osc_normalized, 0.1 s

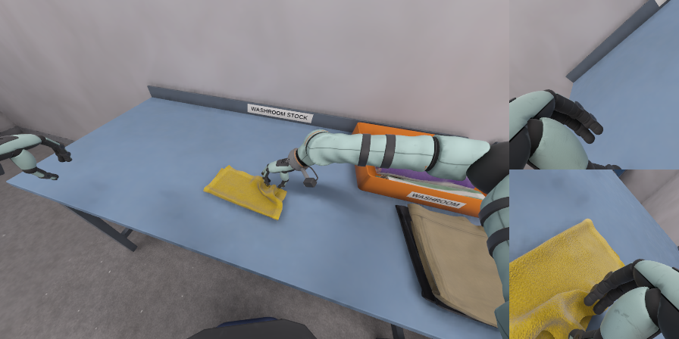R 531 -116 860, -1 0 -100, 47 88 0, 28, tips 13 20 104, 18 60 105, 3 62 105. L 500 402 1013, 18 0 -98, -98 1 -18, 36, tips 13 -15 105, 17 -63 105, 3 -63 105. Base. Head -6 34. Camera 190 -8 1296, 68 -8 -72, -10 -100 2

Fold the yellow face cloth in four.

[0.007, 0.003, -0.038, 0.000, 0.000, 0.000, 0.23, 0.000, 0.000, 0.000, 0.000, 0.000, 0.000, 0.000, 0.000, 0.000, 0.000, 0.000, 0.000, 0.000, 0.000, 0.000, 0.11, 0.000, 0.000, 0.000, 0.000, 0.000, 0.000, 0.000, 0.000, 0.000, 0.000, 0.000, 0.000, 0.000, 0.000]
